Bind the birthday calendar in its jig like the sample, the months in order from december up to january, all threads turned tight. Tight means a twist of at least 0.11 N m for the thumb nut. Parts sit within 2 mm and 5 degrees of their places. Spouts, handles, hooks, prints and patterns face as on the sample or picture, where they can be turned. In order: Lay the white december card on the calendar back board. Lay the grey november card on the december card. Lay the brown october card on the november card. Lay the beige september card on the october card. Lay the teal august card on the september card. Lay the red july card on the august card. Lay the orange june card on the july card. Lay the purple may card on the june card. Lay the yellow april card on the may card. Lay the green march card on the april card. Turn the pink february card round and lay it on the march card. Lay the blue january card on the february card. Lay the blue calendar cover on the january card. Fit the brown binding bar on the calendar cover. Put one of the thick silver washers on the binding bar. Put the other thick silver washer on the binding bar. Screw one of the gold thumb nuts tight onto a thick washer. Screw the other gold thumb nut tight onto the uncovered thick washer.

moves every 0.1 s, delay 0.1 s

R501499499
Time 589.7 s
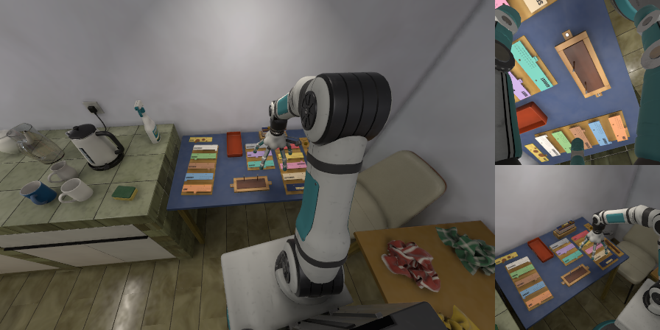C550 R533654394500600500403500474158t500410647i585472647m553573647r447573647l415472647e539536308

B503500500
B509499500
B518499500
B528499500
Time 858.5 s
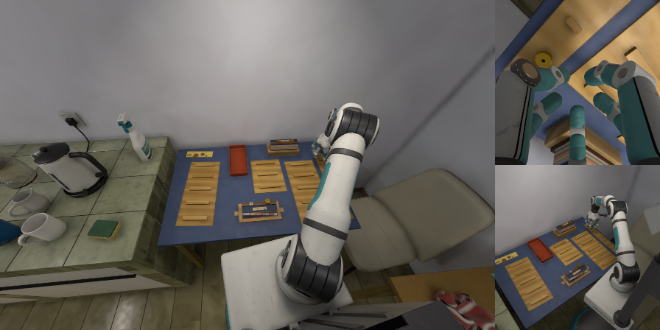C551 R611686428499600499400499504036t500474647i524492646m515521646r485521646l475492647e575582345

R514523512501503499500
R506518506501502499500
R502511502
R500505500
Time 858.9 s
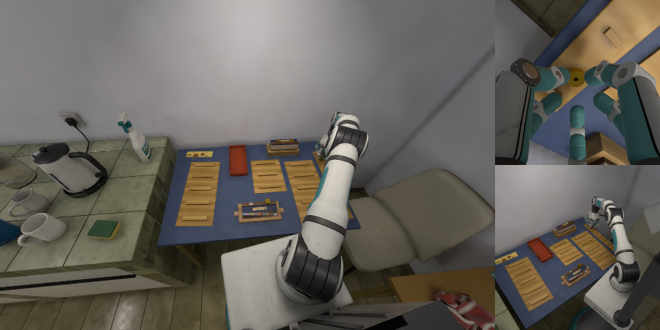C551 R617694432500600499400500508036t500474647i524492646m515521646r485521646l475492647e577592347

R499500499
hold
hold
hold
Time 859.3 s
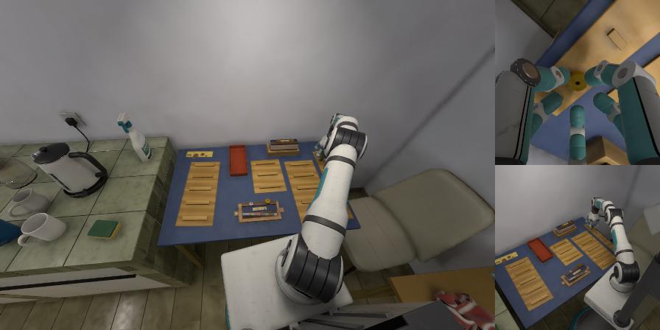C551 R617696433500600499400500508036t500474647i524492646m515521646r485521646l475492647e577593348

hold
R499498499
R498498499
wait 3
R498505499
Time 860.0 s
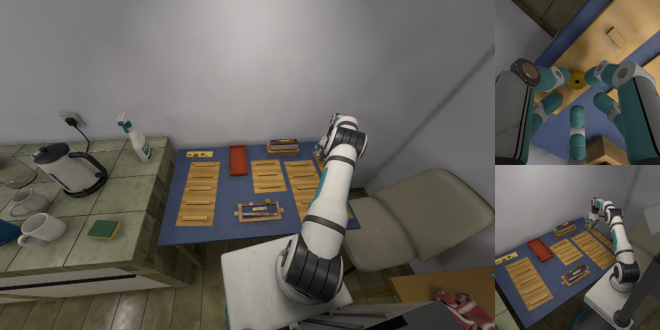C551 R617695433500600500400500508036t500474647i524492646m515521646r485521646l475492647e577592348

R497511499
R498514499
R499513499501500500500
R499510499
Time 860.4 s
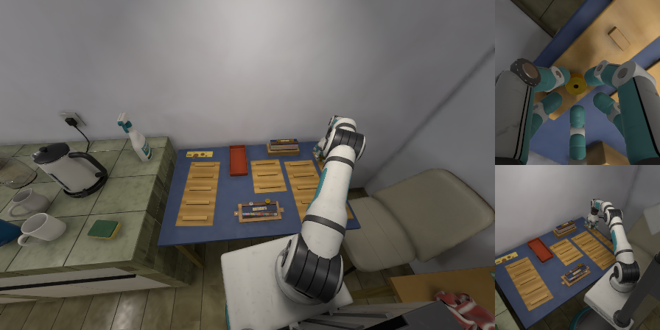C551 R616701433500600499400500508036t500474647i524492646m515521646r485521646l475492647e577596349

R500505499
hold
hold
hold
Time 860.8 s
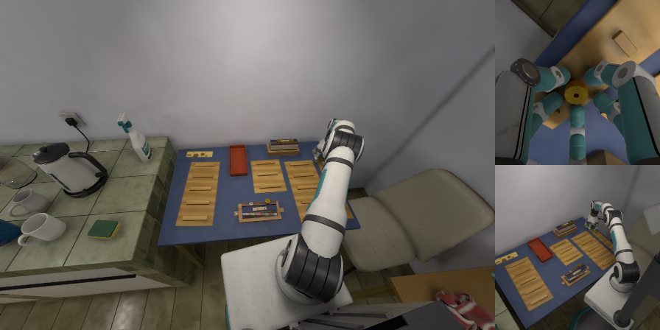C551 R616703433500600500400500508036t500474647i524492646m515521646r485521646l475492647e578596349

R499499499t500504500i497501500m498498500r502498500l504501500
Rt500505499i496501500m497496500r503496500l506501499
Rt500505499i496501500
Rt500505500i496501500m497496500r503496500l505502500
Ri496501500m497496500r503496500l504502500
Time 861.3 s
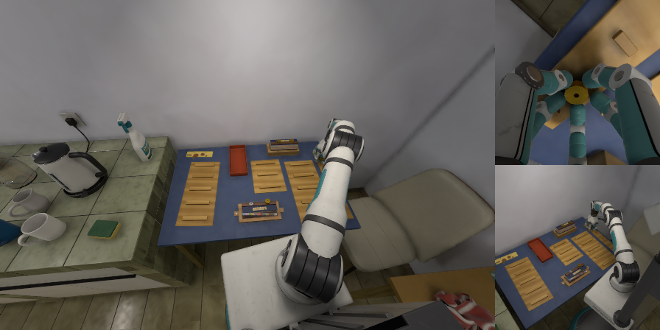C551 R616703433500600500400500508027t500479646i521493646m513518646r487517647l480493646e578597349

Rt500504500i496501500m497496500r503496500l504502500
Rt500503500i496501500m497496500r503496500l505502500
Rt500501499i499500499m499498499r501498499l502500499
Rt500504498i495502497m497495497r503495497l506502497
hold
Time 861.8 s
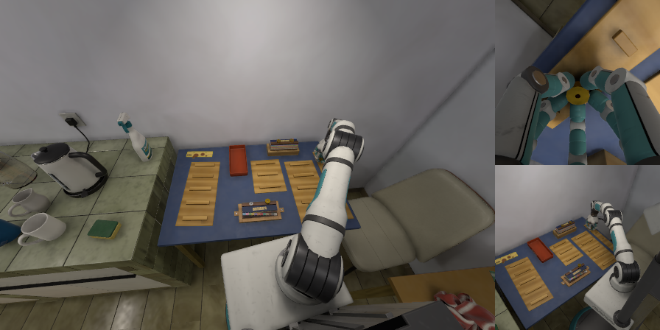C551 R616703433500600500400500508021t500481647i518494647m511515647r490515647l483494647e578596349

Rm497496497r503496497l505502497
hold
hold
R499492499i496501498r502496498
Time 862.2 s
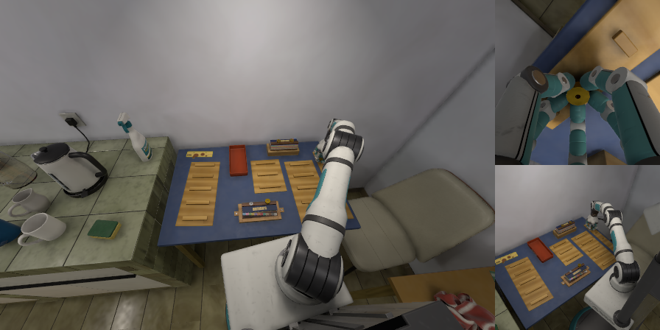C551 R616703433500600500400500508020t500482647i518494646m511515647r490514646l483495647e578597349

R499484499
R499472499500499500500
R498462497500498500500
R492457493500496500500
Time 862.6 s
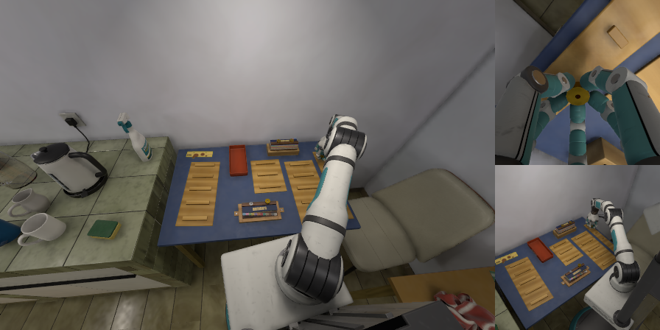C551 R616693433500600500400500506021t500482647i518494646m511515646r490514646l483495647e577589347

R484458488500494500500
R473468480500493500500
R464480472500493500500
R459491468499493500500
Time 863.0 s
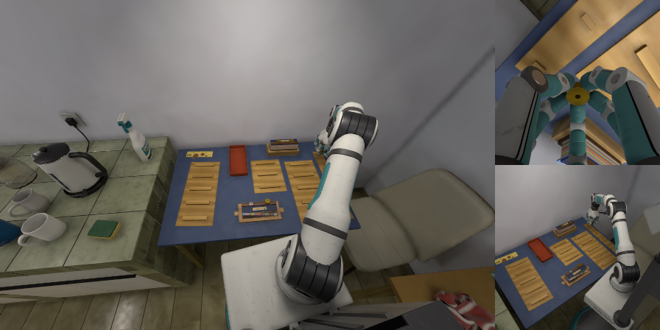C551 R605679425500600501400500497021t500482647i518494646m511515646r490514646l483495647e570570340

R457497468499492500500
R457499468500492500500
R457499467500493501500
R457499467499493501500
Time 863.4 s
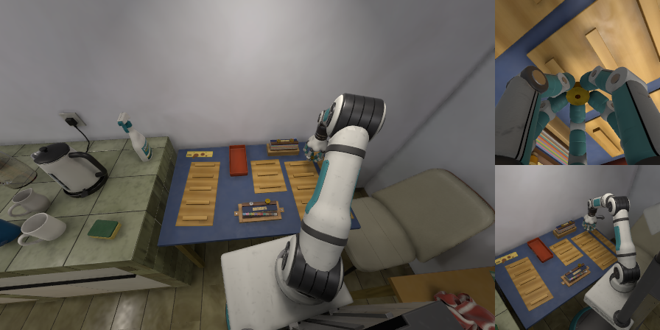C550 R587679411500600501401500485021t500482647i518494646m511515646r490514646l483495647e562555332

R458499468499493500500
R458499468500493500500
R458499467500493501500
R458499467500493501500
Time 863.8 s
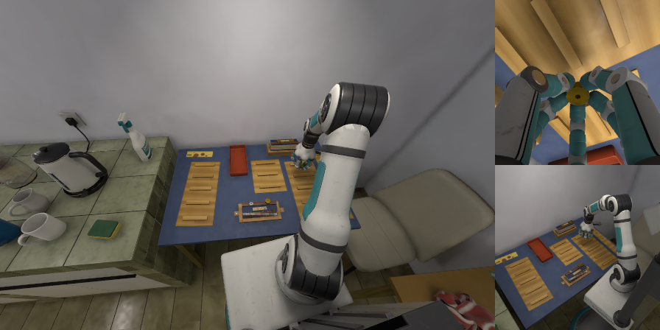C550 R569679397500600501403500475021t500482647i518494646m511515646r490514646l483495647e553546324

R457499468499493500500
R457499468499492500500
R458499468500492501500
R459499468500493501500
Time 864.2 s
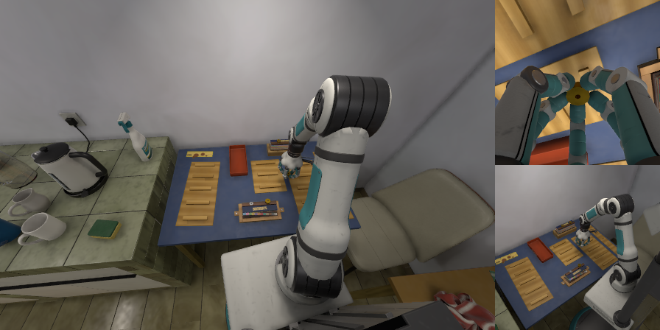C550 R552679384500600500406501465021t500482647i518494646m511515646r490514646l483495647e547541318

R458499468500493500500
R458499468500493500500
R458499468499493501500
R459499468499493501500
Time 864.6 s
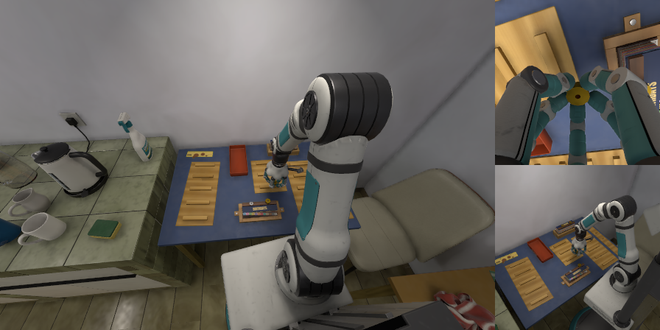C550 R534679371501600501411501455020t500482647i518494646m511515646r490514646l483495647e540536309

R459499468500493501500
R460499468500493501500
R462500470500493501500
R468503475500495501500
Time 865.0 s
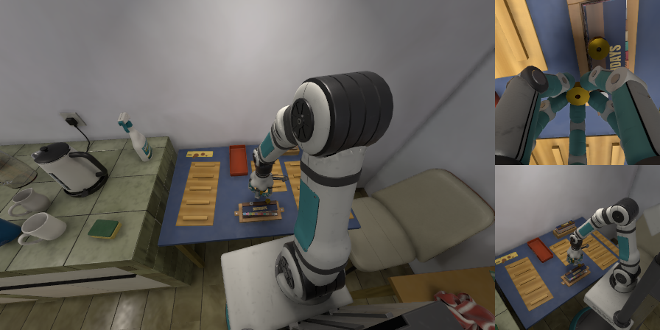C550 R514679355500600501417501445021t500482647i518494646m511515646r490514646l483495647e533532300

R475506481499496501500
R486507489
R495507496
R500504499
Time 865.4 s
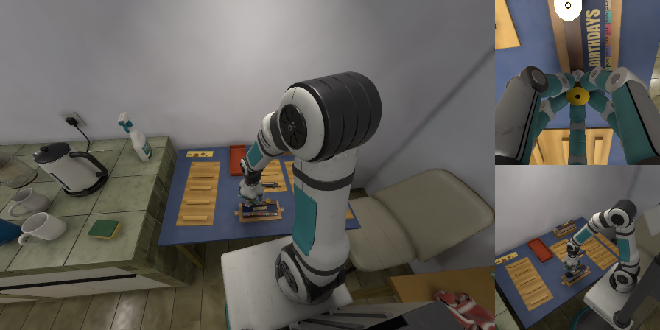C550 R507681350500600500419500442020t500482647i518494646m511515646r490514646l483495647e530533299

R501501499
hold
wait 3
R502499500
R503500500
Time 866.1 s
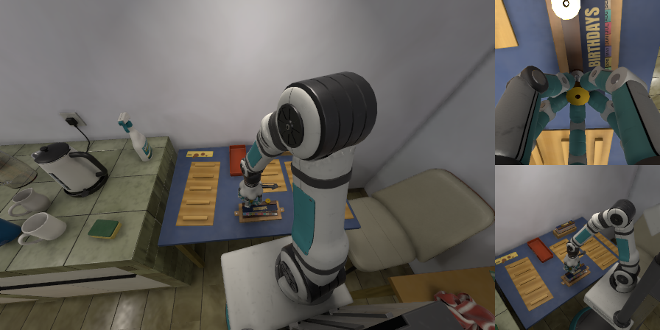C550 R507682350500600500419500442020t500482647i518494646m511515646r490514646l483495647e529533300

hold
hold
hold
R502502500
R503505500501500499500
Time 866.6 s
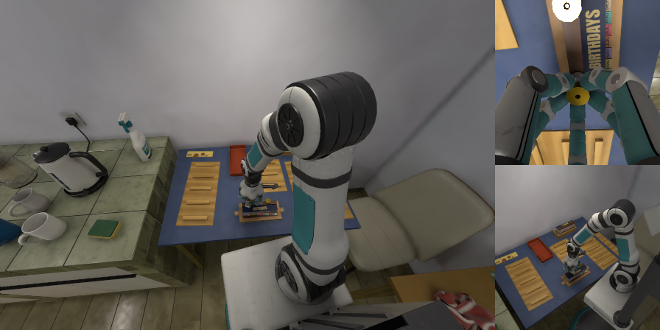C550 R507683350500600500419500442020t500482647i518494646m511515646r490514646l483495647e529533301

R502504500
R501501499
hold
hold
R501500499
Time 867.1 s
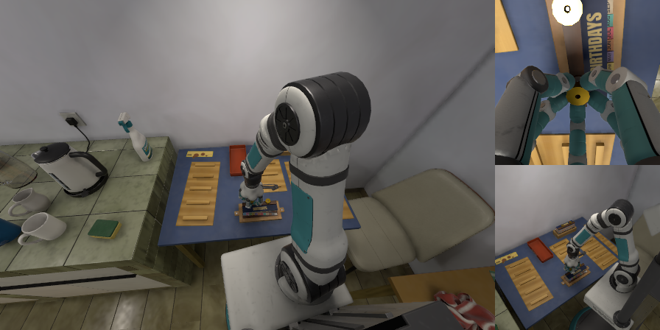C550 R508684350501600501419501442020t500482647i518494646m511515646r490514646l483495647e528534302

R502502499499500501500
R502504499
R501504500
R501504499
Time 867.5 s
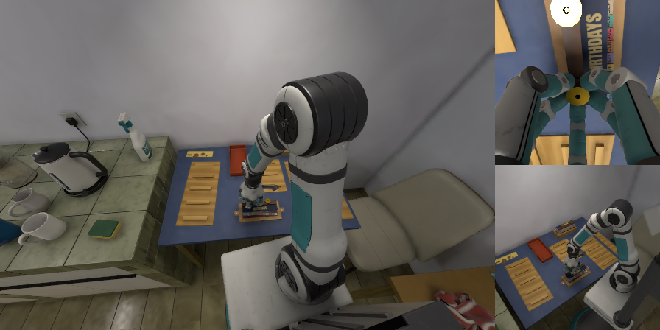C550 R508686350500600500419500442020t500482647i518494646m511515646r490514646l483495647e528534303

R501504499
hold
hold
R501500499500521500500t500505497i494502497m497495498r503496497l506503497
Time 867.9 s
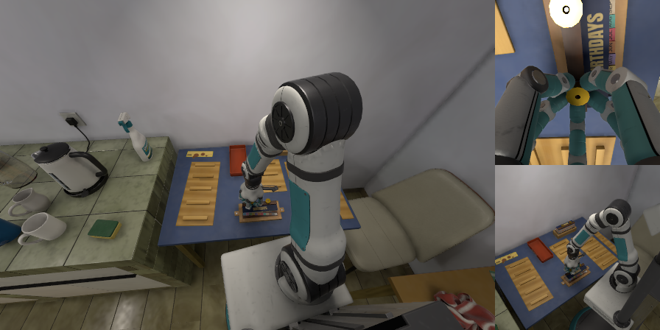C550 R508687350500600500419500442020t500482647i517494646m511515646r490514647l483494647e528535305

R501500499500543500500t500507496i492503496m495493496r505494496l508504495
R501500499500552500500r505493496l509504495
R501500499500553500500
R501500499500552500500i492503496l508503496
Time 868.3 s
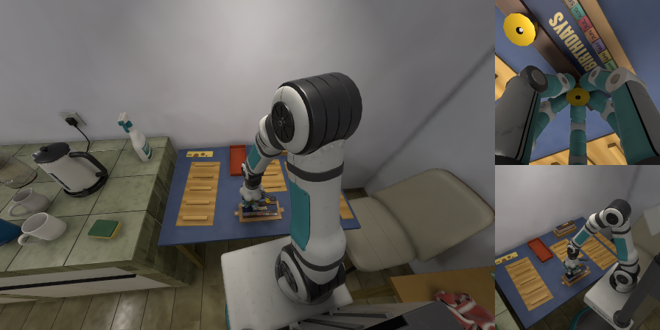C550 R508687350500600500400500499020t500482646i517494646m511515646r490515646l483495646e527535305

R501500499500552500500
R501500499500553500500
R501500499500553500500
R501500499500552500500
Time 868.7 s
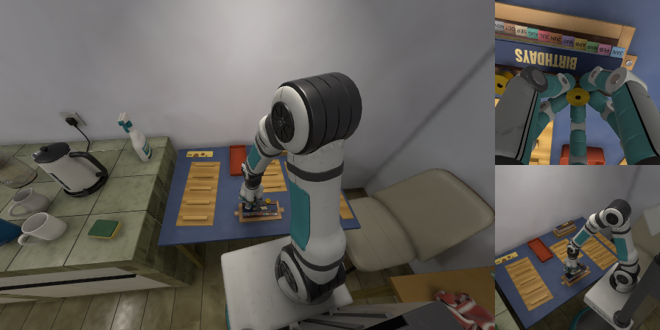C550 R508687350500600500429500570020t500482646i517494646m511515646r490515646l483495646e527535305

R501500499500552501500
R501500499500552501500
R501500499500553500500
R501500499500553500500m494493496r503492496l509502496
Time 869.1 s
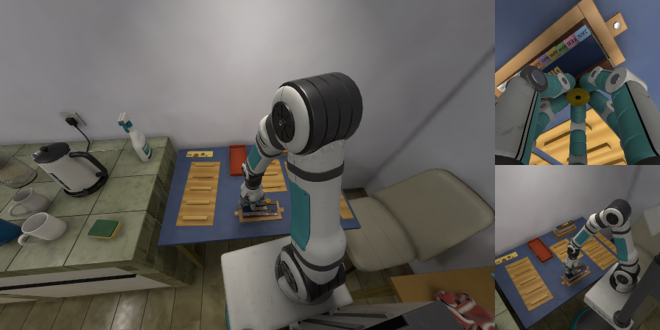C550 R508687350500600500499500600020t500482646i517494646m511515646r490515646l483496646e528535305

R501500499500552500500
R501500500500552500500
R501500500500552500500
R501500499500553500500
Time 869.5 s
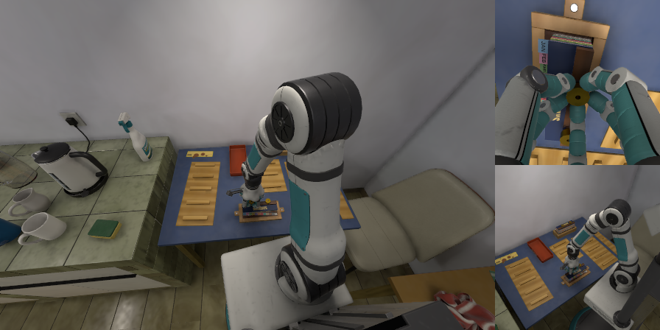C550 R508687350500600500577500564020t500482646i517495646m511515646r490514646l484495646e527535305

R501500499500553500500
R501500500500552500500
R501500500500552501500
R501500499500552501500
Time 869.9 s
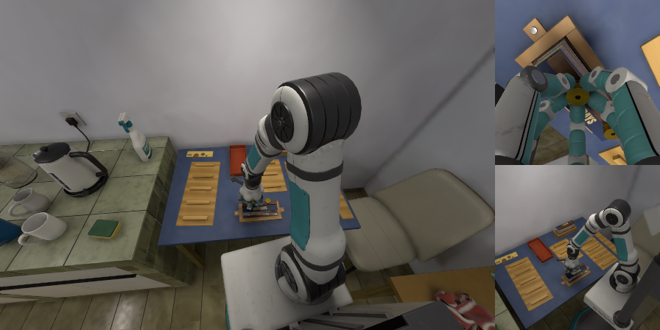C550 R508687350500600500600500491020t500482646i517495646m510515646r490514646l484495646e528535305

R501500499500553500500
R501500499500553500500
R502500499500549500500
R502500499500530500500
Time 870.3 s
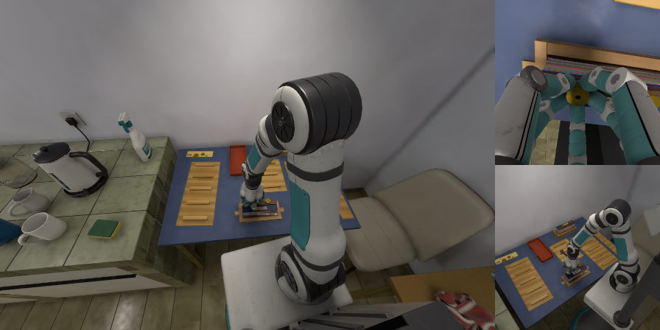C550 R508687350500600500565500424020t500482646i517495646m510515646r490514646l484495646e528535305

R501500499500511500500
hold
hold
R501501499500498500500t500505498i494502497m497494497r503495497l506503497
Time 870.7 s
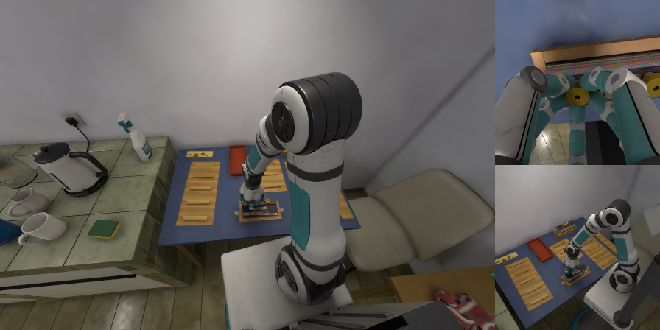C550 R508687350500600500557500418020t500482646i517495646m510515646r490514646l484494646e528535305

R501501499500497500500t500502499i498501499m499498499r501498499l502501499
R502500499500497500500t500499500i501500500m500501500r500501500l499500500
R502500499500494500500
R501501499500477500500t500499500m501501500r499501500l499500500
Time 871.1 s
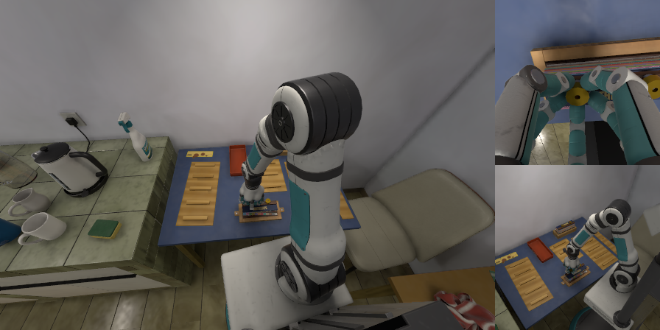C550 R508687350500600500560500420022t500481646i518494646m511516647r489515646l482494647e528535305

R501500499500458500500i501499500
R501499500500450500500t500498500i502499500m502502500r499502500l498500500
R501499500500449500500m501501500
R501499499500448501500l499500500
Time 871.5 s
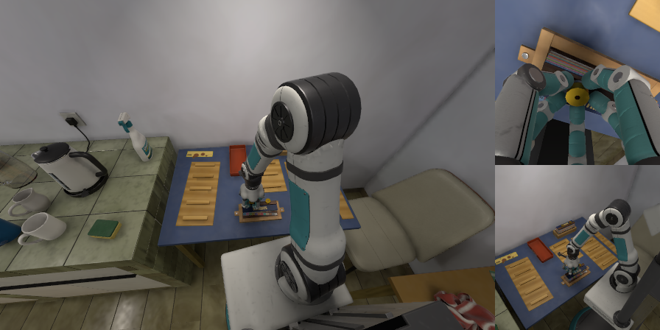C550 R508688350500600500598500478026t500479646i520494646m512518647r488516646l481494647e527535305

R501499499500448501500r499501500l498499500
R501499500500449500500r499501500
R501499500501449500500m501500500l499500500
R501499499500448500500t500499500i501499500
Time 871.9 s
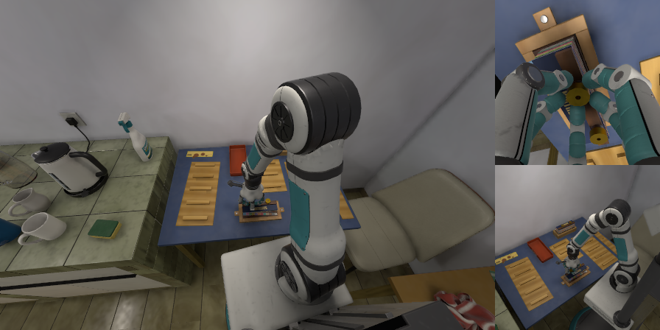C550 R508687350500600500590500544027t500478646i521494646m512518647r487517646l479493647e527535305

R502499499500448500500
R501500500500449501500
R501499499500449501500
R501499499500448500500
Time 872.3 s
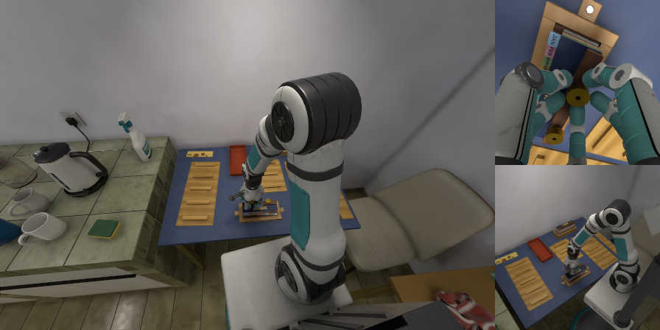C550 R508687350499600500524500597028t500478646i521493646m513518647r487518646l479493647e528535305

R501499499500448500500
R501499500500449500500
R502499500500449500500
R502499499500448500500
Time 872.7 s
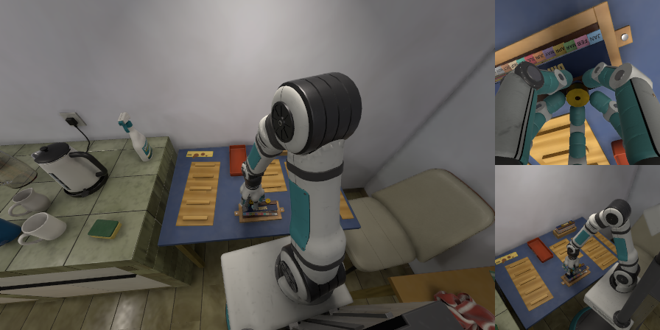C550 R508687350500600500457500590028t500478646i521493646m513518647r487518646l479493647e528535305

R501500499500448500500
R501499499501449500500
R501499500501449500500
R501499499500448500500
